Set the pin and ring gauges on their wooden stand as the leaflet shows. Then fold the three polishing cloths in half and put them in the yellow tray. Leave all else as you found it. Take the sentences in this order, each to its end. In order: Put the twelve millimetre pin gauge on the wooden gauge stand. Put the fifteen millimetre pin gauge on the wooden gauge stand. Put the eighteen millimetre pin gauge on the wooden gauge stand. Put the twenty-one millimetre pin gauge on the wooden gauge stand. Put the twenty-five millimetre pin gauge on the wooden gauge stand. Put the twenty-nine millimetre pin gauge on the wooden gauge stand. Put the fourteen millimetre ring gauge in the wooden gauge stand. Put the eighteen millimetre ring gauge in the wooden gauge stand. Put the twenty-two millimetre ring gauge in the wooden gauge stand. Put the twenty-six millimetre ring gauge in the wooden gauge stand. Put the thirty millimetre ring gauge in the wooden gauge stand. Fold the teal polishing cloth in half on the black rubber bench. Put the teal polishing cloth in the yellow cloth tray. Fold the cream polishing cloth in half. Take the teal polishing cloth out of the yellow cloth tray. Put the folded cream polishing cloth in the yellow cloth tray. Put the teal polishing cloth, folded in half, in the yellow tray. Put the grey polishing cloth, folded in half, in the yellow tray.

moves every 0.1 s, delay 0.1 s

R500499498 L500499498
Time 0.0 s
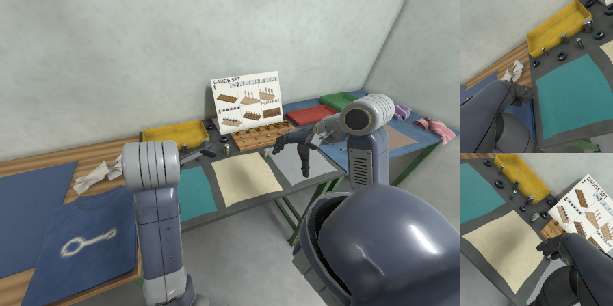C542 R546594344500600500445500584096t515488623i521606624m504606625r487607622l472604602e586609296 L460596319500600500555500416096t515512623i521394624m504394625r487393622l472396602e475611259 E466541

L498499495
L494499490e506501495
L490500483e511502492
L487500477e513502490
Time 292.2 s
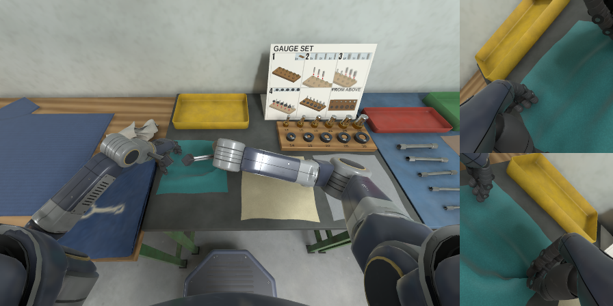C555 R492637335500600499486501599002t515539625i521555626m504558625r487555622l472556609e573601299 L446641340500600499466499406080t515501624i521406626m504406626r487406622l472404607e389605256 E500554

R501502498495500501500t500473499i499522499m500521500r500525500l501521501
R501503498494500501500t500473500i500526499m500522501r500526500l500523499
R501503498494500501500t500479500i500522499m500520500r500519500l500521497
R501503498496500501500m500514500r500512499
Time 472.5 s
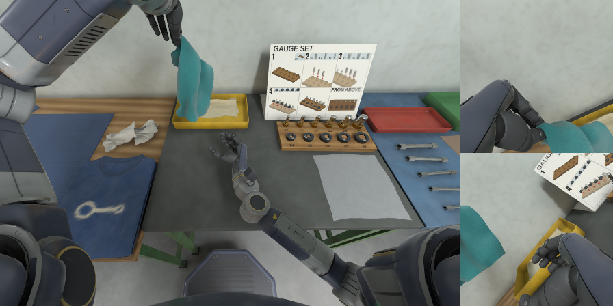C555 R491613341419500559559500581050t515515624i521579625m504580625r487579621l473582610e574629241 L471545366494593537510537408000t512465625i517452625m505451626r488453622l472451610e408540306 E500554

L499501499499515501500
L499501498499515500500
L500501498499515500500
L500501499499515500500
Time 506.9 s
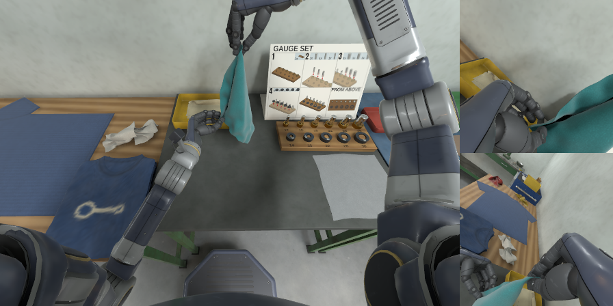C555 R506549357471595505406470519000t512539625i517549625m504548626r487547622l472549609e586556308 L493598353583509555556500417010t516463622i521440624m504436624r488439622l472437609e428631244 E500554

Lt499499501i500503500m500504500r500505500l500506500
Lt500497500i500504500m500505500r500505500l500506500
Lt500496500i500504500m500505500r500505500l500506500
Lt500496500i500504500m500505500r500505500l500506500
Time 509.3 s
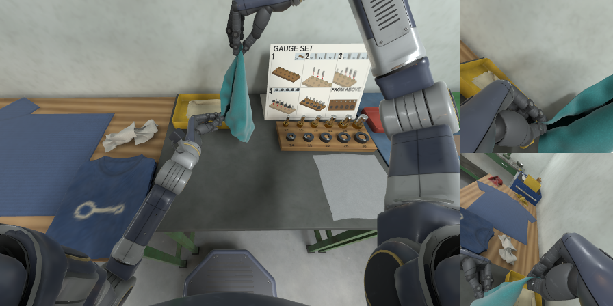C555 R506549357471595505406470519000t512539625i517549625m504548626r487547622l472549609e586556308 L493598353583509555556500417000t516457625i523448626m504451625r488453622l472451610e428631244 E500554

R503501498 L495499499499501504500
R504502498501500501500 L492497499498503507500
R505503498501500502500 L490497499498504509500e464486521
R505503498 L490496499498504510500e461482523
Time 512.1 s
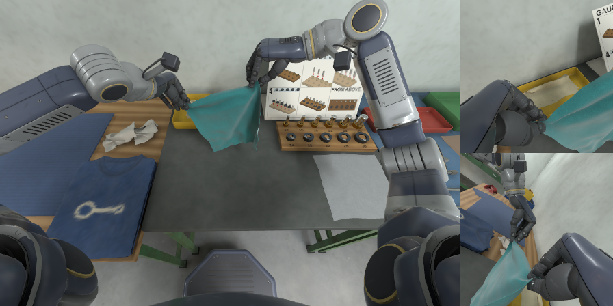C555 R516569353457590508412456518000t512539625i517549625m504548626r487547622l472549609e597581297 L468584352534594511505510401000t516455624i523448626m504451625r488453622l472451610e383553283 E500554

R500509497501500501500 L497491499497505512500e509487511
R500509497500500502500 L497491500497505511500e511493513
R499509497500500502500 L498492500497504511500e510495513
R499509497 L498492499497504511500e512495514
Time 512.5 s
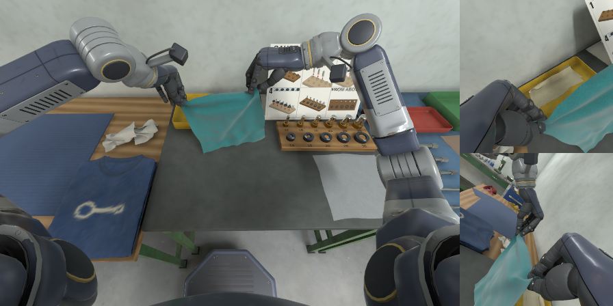C555 R516573352455589509413454518000t512539625i517549625m504548626r487547622l472549609e597585295 L466581353517598505496506400000t516455624i523447626m504451625r488453622l472451610e387547288 E500554

R499509497501499501500 L499493499498504510500e511498513
R499507498 L499494499498503508500e509497510
R499504498500500501500 L499496499499502506500e507496507
R500502498
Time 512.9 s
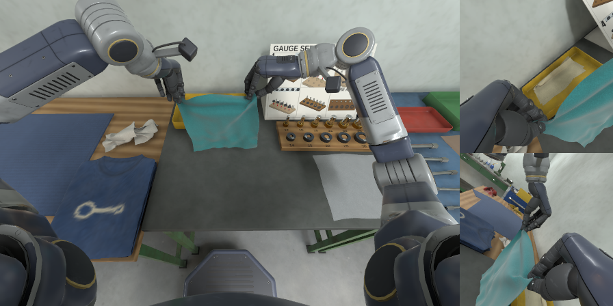C555 R515577352453588509414452517000t512539625i517549625m504548626r487547622l472549609e596589293 L465578352503600501490501400000t516455624i523447626m504451625r488453622l472451610e391545292 E500554

L500499499500500501500
hold
hold
hold
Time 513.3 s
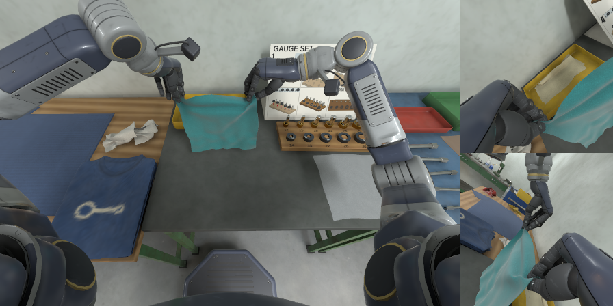C555 R515578351453588509414452517000t512539625i517549625m504548626r487547622l472549609e596590292 L465578352500600500490500401000t516455624i523447626m504451625r488453622l472451610e392544293 E500554

hold
hold
hold
R500499499 Lm501506497
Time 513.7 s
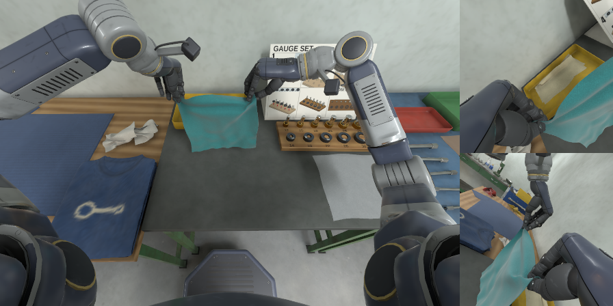C555 R515578352453588509414452517000t512539625i517549625m504548626r487547622l472549609e596590292 L465578352500600500490500401000t516455624i523447626m504451625r488453622l472451610e392544293 E500554

hold
hold
hold
hold
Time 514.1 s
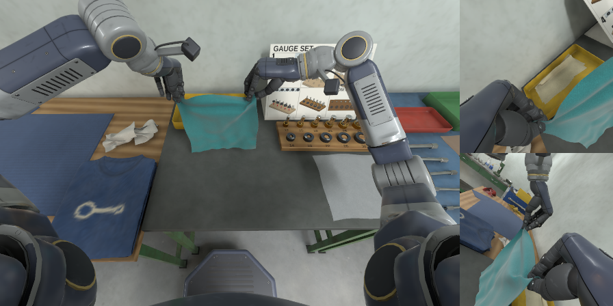C555 R515578352453588509414452517000t512539625i517549625m504548626r487547622l472549609e596590293 L465578352500600500490500401000t516455624i523447626m504451625r488453622l472451610e392544293 E500554

hold
hold
hold
hold
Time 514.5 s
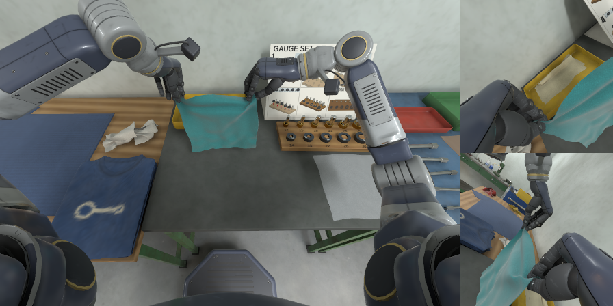C555 R515578352453588509414452517000t512539625i517549625m504548626r487547622l472549609e596590293 L465578352500600500490500401000t516455624i523447626m504451625r488453622l472451610e392544293 E500554

hold
hold
hold
hold
hold
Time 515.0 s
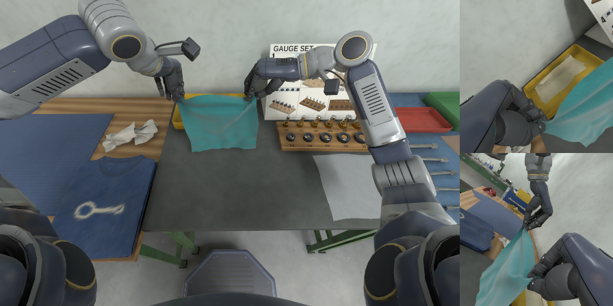C555 R515578352453588509414452517000t512539625i517549625m504548626r487547622l472549609e596590293 L465578352500600500490500401000t516455624i523447626m504451625r488453622l472451610e392544293 E500554

hold
hold
hold
hold
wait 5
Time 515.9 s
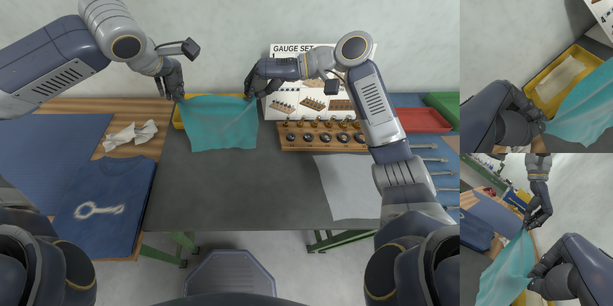C555 R515578352453588509414452517000t512539625i517549625m504548626r487547622l472549609e596590293 L465578352500600500490500401000t516455624i523447626m504451625r488453622l472451610e392544293 E500554

hold
hold
hold
hold
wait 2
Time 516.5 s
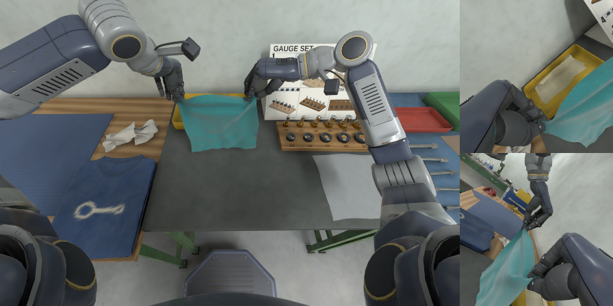C555 R515578352453588509414452517000t512539625i517549625m504548626r487547622l472549609e596590293 L465578352500600500490500401000t516455624i523447626m504451625r488453622l472451610e392544293 E500554

hold
hold
hold
hold
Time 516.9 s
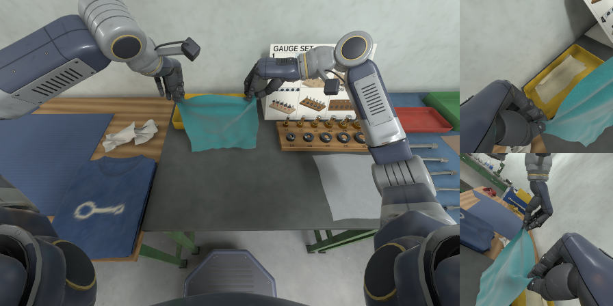C555 R515578352453588509414452517000t512539625i517549625m504548626r487547622l472549609e596590293 L465578352500600500490500401000t516455624i523447626m504451625r488453622l472451610e392544293 E500554

hold
hold
hold
hold
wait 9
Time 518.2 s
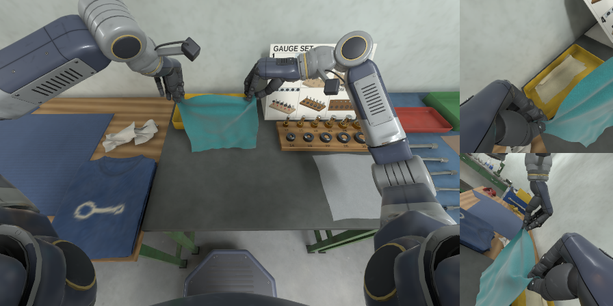C555 R515578352453588509414452517000t512539625i517549625m504548626r487547622l472549609e596590293 L465578352500600500490500401000t516455624i523447626m504451625r488453622l472451610e392544293 E500554

hold
hold
hold
hold
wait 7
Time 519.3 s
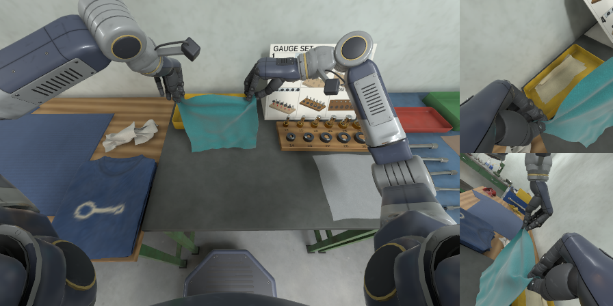C555 R515578352453588509414452517000t512539625i517549625m504548626r487547622l472549609e596590293 L465578352500600500490500401000t516455624i523447626m504451625r488453622l472451610e392544293 E500554

hold
hold
hold
hold
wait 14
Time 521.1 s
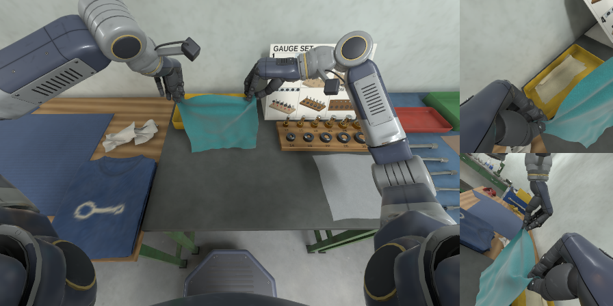C555 R515578352453588509414452517000t512539625i517549625m504548626r487547622l472549609e596590293 L465578352500600500490500401000t516455624i523447626m504451625r488453622l472451610e392544293 E500554

hold
hold
hold
hold
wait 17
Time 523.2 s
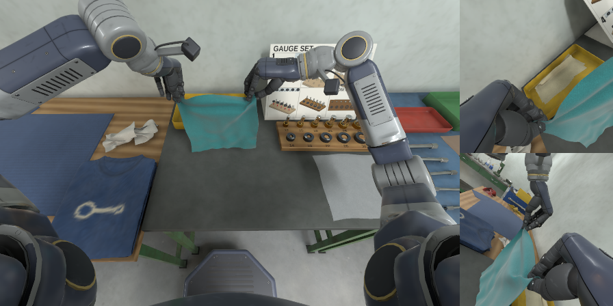C555 R515578352453588509414452517000t512539625i517549625m504548626r487547622l472549609e596590293 L465578352500600500490500401000t516455624i523447626m504451625r488453622l472451610e392544293 E500554

hold
hold
hold
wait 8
R500498501500502500500 L499498502501501500500
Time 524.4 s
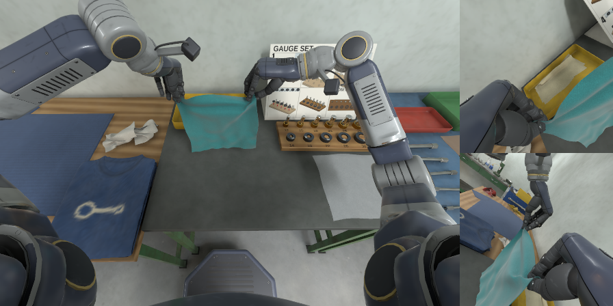C555 R515578352453588509414452517000t512539625i517549625m504548626r487547622l472549609e596590293 L465578352500600500490500401000t516455624i523447626m504451625r488453622l472451610e392544293 E500554

R499497503500504500500 L497496505502501500500
R499496505500505499500 L496495509503501500500
R499496506500507499500 L496494512505501500500
R498495508500509499500 L495493513506501499500
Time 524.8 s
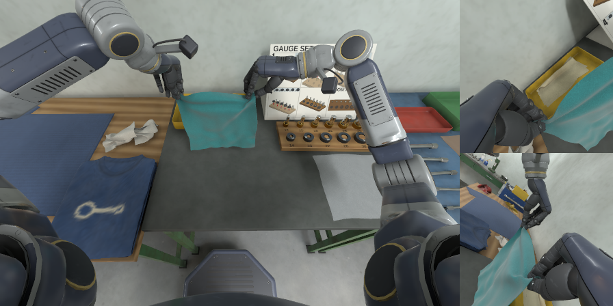C555 R515577353454588511415452521000t512539625i517549625m504548626r487547622l472549609e596589293 L464577355500600503488503401000t516455624i523447626m504451625r488453622l472451610e392545293 E500554

R498495508500509499500 L494492514506501499500
R498495508500509499500 L494492515505501500500
R498495509500509499500 L494493516506501500500
R498495510500509499500 L494494516506502500500e499502499
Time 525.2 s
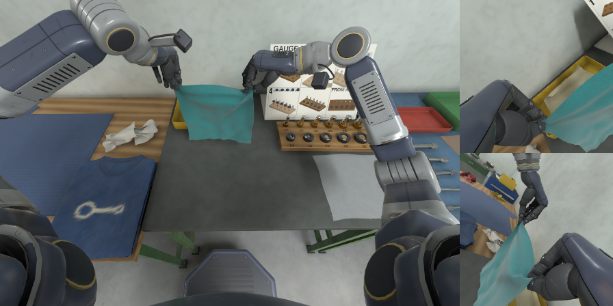C555 R514575358457589517418454533000t512539625i517549625m504548626r487547622l472549609e597587294 L463574362502599511487511401000t516455624i523447626m504451625r488453622l472451610e391546293 E500554

R499495509500510499500e503490503 L493494516506501500500
R499494509500510499500 L493494516506500499500
R499494509500510499500 L494495516505500499500
R499495509500510499500 L494497517505500500500
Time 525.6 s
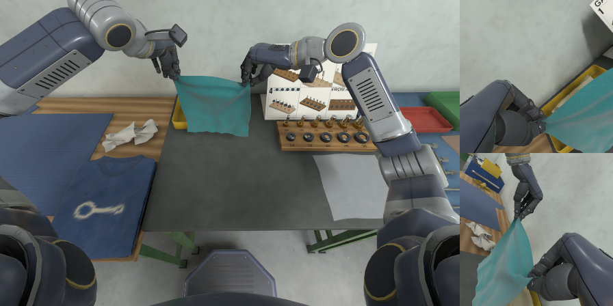C555 R513573362460589522423455544000t513539625i517550625m504548626r487547622l472549609e598583295 L461571370503598519485520403000t516455624i523447626m504451625r488453622l472451610e391547293 E500554

R500495510500510499500 L493498517505500500500
R500496512499509499500 L493498517505500500500
R499497513499509499500 L493498518505499500500
R499497514500510499500 L493500518505499500500e502504503
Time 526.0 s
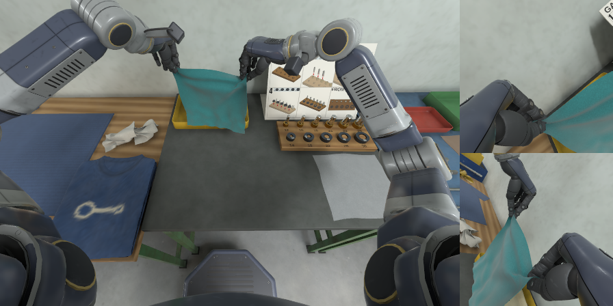C555 R511571368464590526429455555000t513539625i517550625m504548626r487547622l472549609e597579297 L460570378505597526484526405000t516455624i523447626m504452625r488453622l472451610e392549294 E500554

R500497516501510499500 L492500518505499500500e501505502
R500498517501510500500 L493499518505499500500e502506503
R499499518501510500500 L493499518505499500500e502506503
R500499520501510500500 L493500518505500500500e503507504
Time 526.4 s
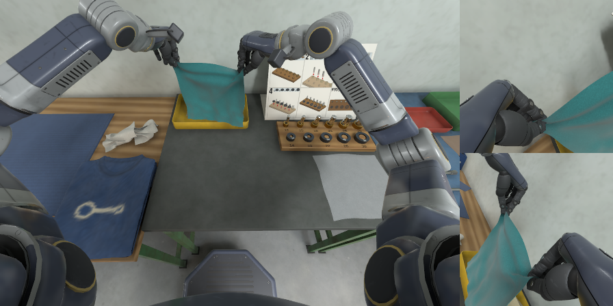C555 R510570375468589531437455564000t513539625i517550625m504549627r487547622l472549609e595576300 L459570386505595532485533407000t516455624i523447626m504452625r488453622l472451610e393551296 E500554

R500499521501510500500 L493500518505500500500e503505503
R499500521501510500500e491493508 L493500518505499500500
R499500521501510500500 L493499518505499500500
R500499521502510500500 L494500517505499500500
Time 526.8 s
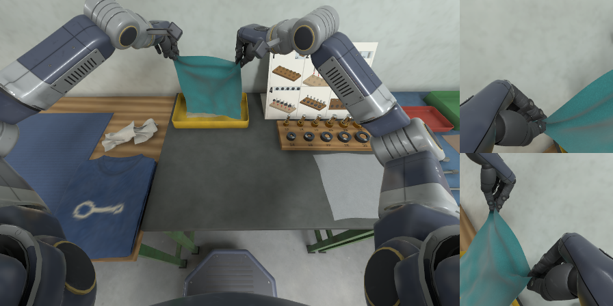C555 R509569384472589536447454571000t513539625i517550625m504550627r487547622l472549609e591573303 L457569394506592538485539409000t516455624i523447626m504452625r488453622l472451610e394552297 E500554

R499500520501510500500 L495502517505499500500
R499500521501510500500 L495502518504499499500
R500501522501510500500 L495502518503500499500
R500501523502509500500 L496501518504500500500
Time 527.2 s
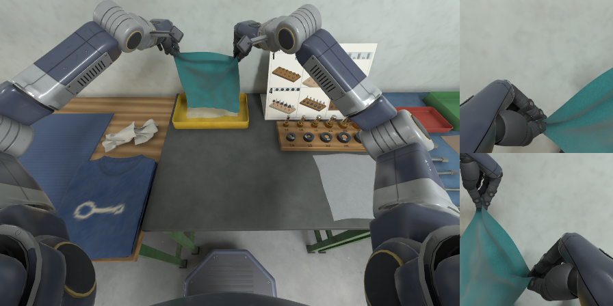C555 R507570394477588541458453577000t512539625i517550625m504550627r487547622l472549609e585571307 L456570402507589544486545412000t516455624i523447626m504452625r488453622l472451610e397556299 E500554

R500501523502507500500 L497502518504499500500
R501503523502504501500 L497503517503499500500
R501503523503503501500e488497505 L498502517503500500500
R502504523503503501500 L498502518504500500500
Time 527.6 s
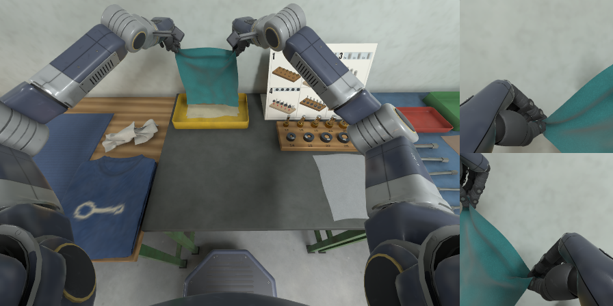C555 R507570404480587545466450580000t512539625i517550625m504550627r487547622l472549609e579570310 L456571411508587548486549414000t516455624i523447626m504452625r488453622l472451610e400558302 E500554

R501504524503503501500 L498503517504499500500
R501504524503503501500 L498503517503499500500
R501504524503503500500 L498502517503500499500e511501507
R501503522503503500500 L498502516503500499500
